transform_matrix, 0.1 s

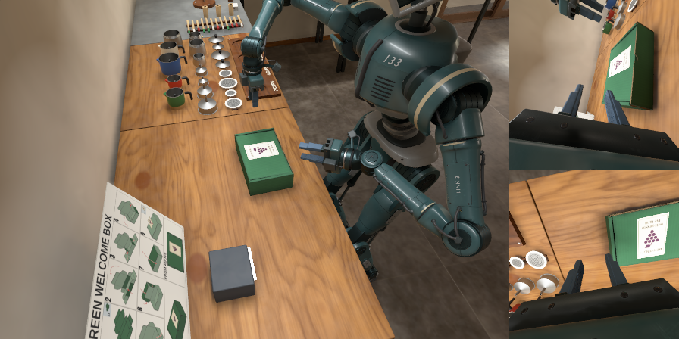R 399 -283 963, 0 -1 -100, 3 100 -1, 40. L 328 24 953, 72 -67 -15, -20 0 -98, 40. Base. Camera 692 709 1685, -19 -66 -73, -95 30 -2
right matrix: -0.999 0.033 0.004 0.399 0.033 0.999 -0.014 -0.283 -0.004 -0.014 -1.000 0.963; gripper: 0.040
left matrix: -0.658 -0.204 0.725 0.328 -0.741 0.003 -0.672 0.024 0.135 -0.979 -0.153 0.953; gripper: 0.040
base: 0.000 0.000 0.000

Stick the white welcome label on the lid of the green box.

done
